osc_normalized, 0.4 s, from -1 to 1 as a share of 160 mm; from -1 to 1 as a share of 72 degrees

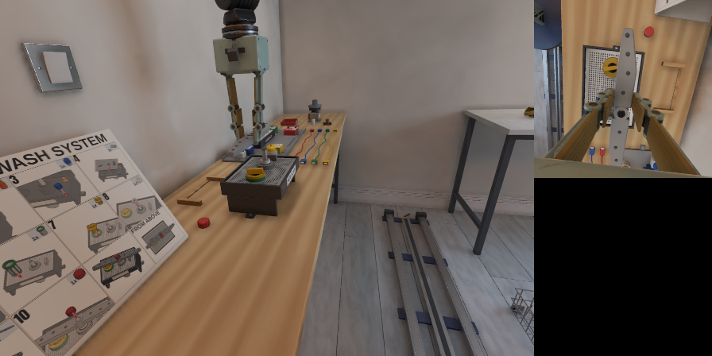R 710 -369 998, 2 0 -100, 100 -3 2, 39. Base. Camera 426 307 1162, 31 -87 -39, -95 -30 -7

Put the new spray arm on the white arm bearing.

[-0.173, 0.001, 0.009, 0.004, -0.004, -0.009, 0.63, 0.000, 0.000, 0.000]
